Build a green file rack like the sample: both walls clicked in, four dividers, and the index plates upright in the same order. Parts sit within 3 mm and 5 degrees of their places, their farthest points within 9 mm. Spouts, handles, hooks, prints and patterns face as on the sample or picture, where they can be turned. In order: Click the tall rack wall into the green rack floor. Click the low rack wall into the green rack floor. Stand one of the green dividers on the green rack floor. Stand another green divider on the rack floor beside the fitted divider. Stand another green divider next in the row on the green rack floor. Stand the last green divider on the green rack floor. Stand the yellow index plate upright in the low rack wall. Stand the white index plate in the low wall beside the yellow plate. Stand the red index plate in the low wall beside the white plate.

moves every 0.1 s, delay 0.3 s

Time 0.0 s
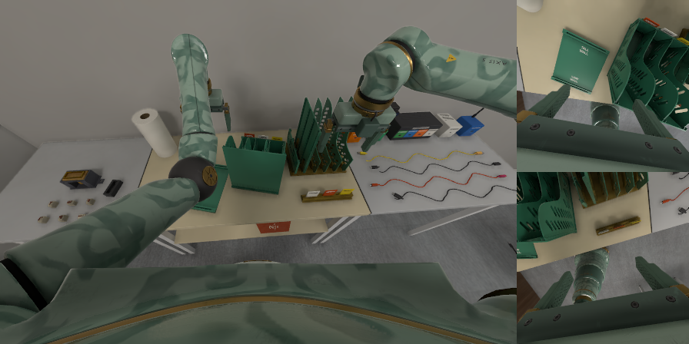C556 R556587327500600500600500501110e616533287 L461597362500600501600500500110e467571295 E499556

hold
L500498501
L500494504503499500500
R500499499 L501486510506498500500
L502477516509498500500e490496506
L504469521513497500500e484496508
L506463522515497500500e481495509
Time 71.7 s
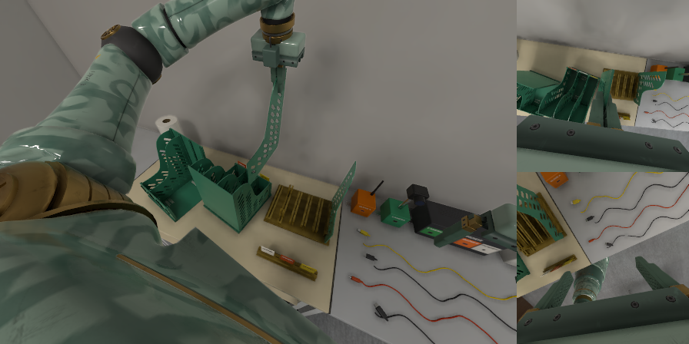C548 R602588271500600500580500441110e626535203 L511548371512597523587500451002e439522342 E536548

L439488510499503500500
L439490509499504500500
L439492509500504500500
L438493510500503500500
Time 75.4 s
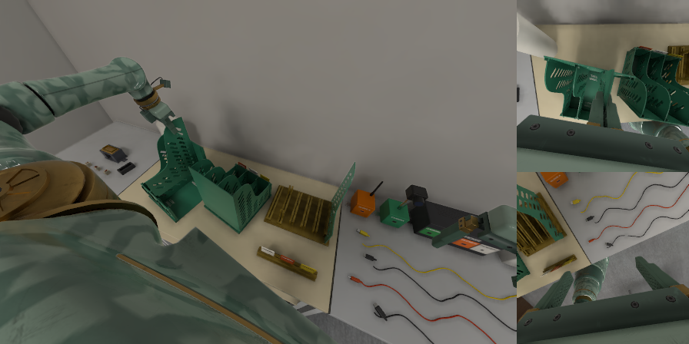C548 R602590271500600500580500441110e626536203 L421596388516597520578500438002e386536309 E536548

hold
L500499500
L500500500
L501501500
L502503501
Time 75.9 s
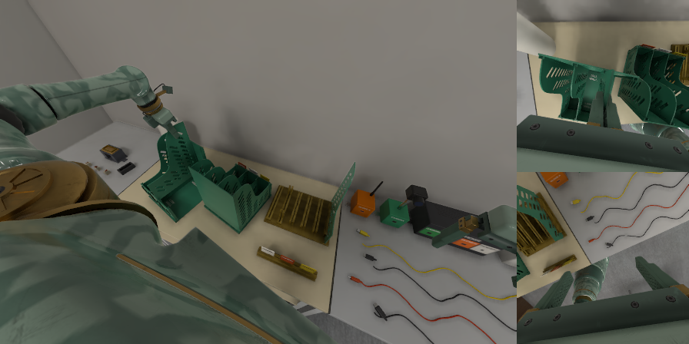C548 R602590271500600500580500441110e626536203 L421599388515597520578500438002e386537310 E536548

L501506501
L500508500
L500511500
L500515499
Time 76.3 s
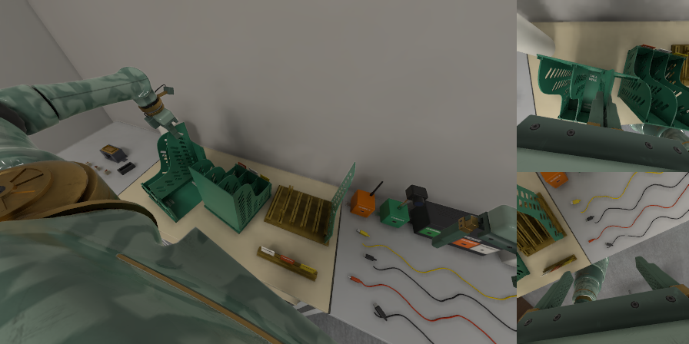C548 R602590271500600500580500441110e626536203 L422601388515597520578500438002e386537310 E536548

L500524499
L500532500
L499535500
L500532499
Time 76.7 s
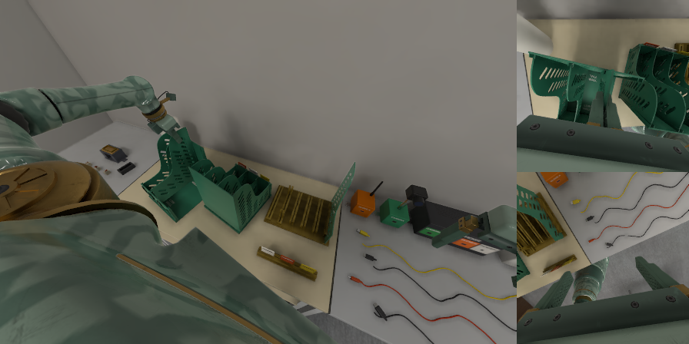C548 R602590271500600500580500441110e626536203 L422607388516597520578500438002e387537311 E536548

L500524499
L500515499500500500526
L499506499
hold
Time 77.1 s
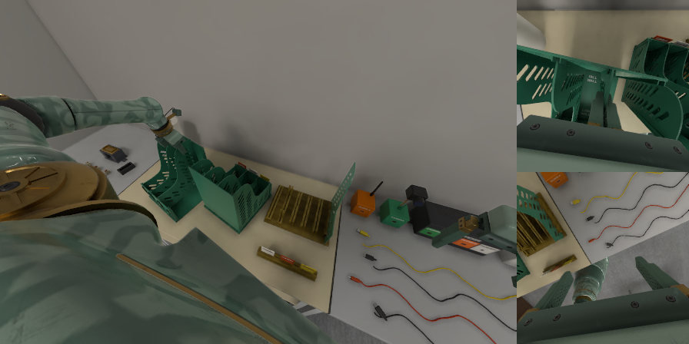C548 R602590271500600500580500441110e626536203 L422622388516597520578500438002e389538314 E536548

hold
hold
hold
hold
hold
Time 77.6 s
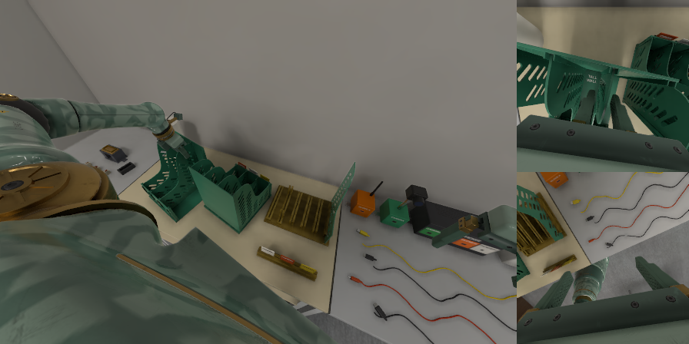C548 R602590271500600500580500441110e626536203 L422624388516597520578500438028e390539316 E536548

L501500499
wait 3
L500489500
L500477500
L501463499
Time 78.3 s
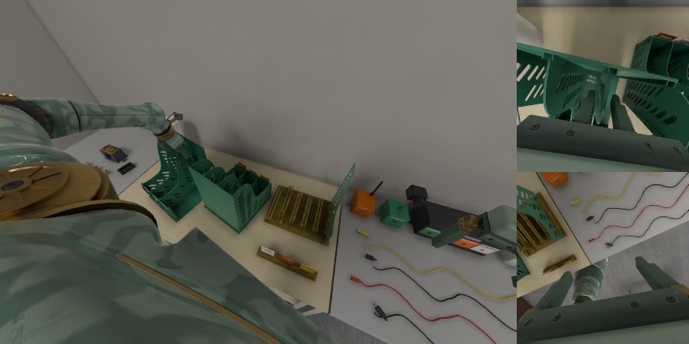C548 R602590271500600500580500441110e626536203 L422624388516597520578500438028e390539316 E536548

L504452498
L514447496
L526448494
L541458492500499500500
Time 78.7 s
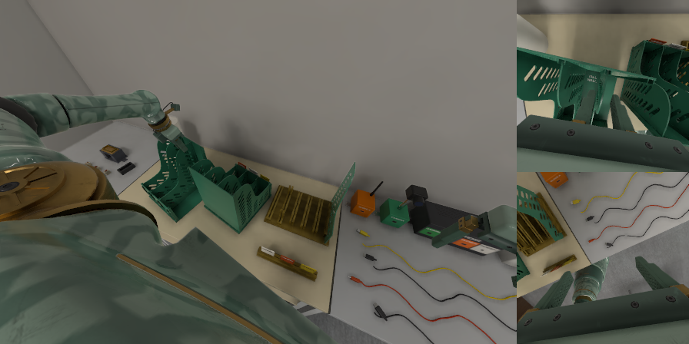C548 R602590271500600500580500441110e626536203 L422612388516597520578500438028e388538313 E536548

L553471490501498499500
L560483489503497498500
L562492488504496498500
L562496487505495497500
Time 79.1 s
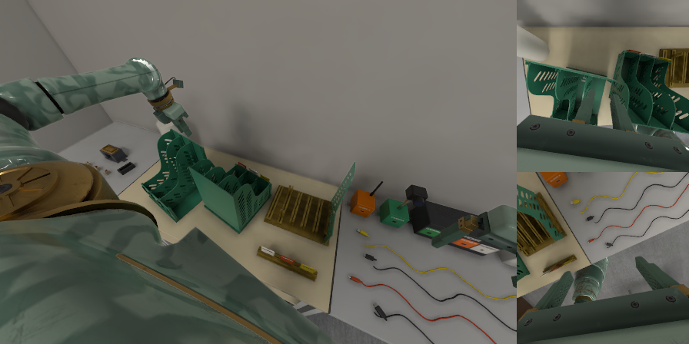C548 R602590271500600500580500441110e626536203 L436592385516596521579501439028e387536312 E536548

L563497487505494497500e522501525
L563498487505494497500e527500527
L562497488506494496500e531499528
L562498487506494496500
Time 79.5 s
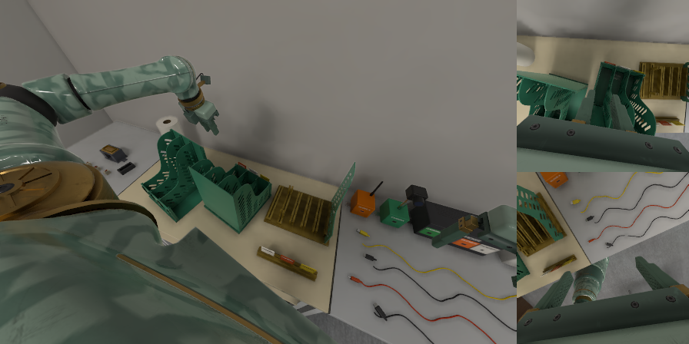C548 R602590271500600500580500441110e626536203 L463589379517594529583502444028e394537319 E536548

L562497488505494497500
L562497488505494497500
L562498488505495497500
L562498487504496497500
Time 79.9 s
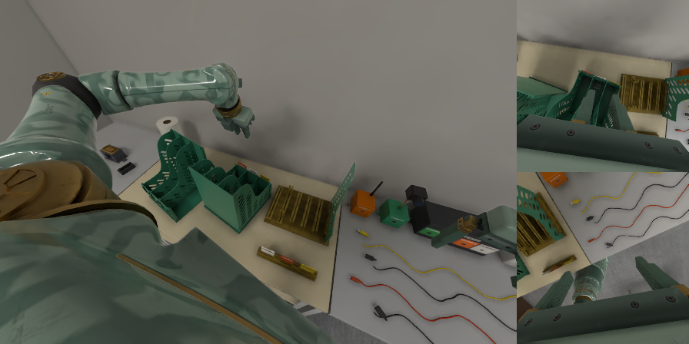C548 R602590271500600500580500441110e626536203 L491588373518591538588502452028e408537332 E536548

L562499487503497498500e560496515
L562500487
L562501487
L562503487500500499500
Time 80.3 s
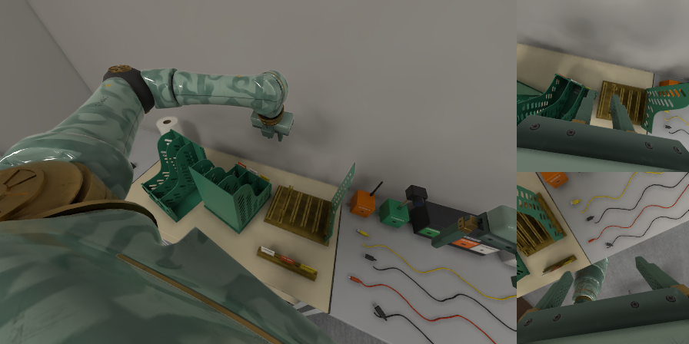C548 R602590271500600500580500441110e626536203 L518587368518587545591502459028e432537342 E536548

L561505487
L561507487
L561511487
L559516488
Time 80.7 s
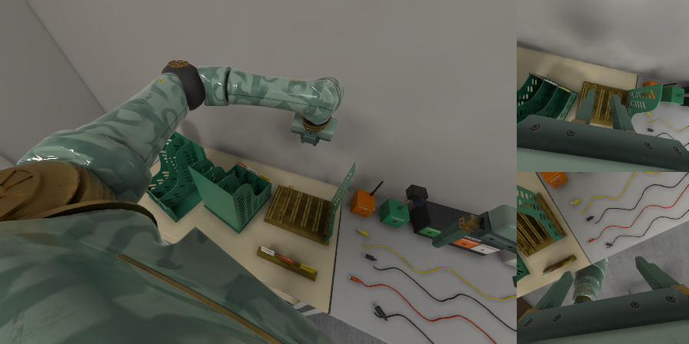C548 R602590271500600500580500441110e626535203 L546588362518587546592502460028e460535344 E536548

L556520489
L547527490
L537532492
L522529496
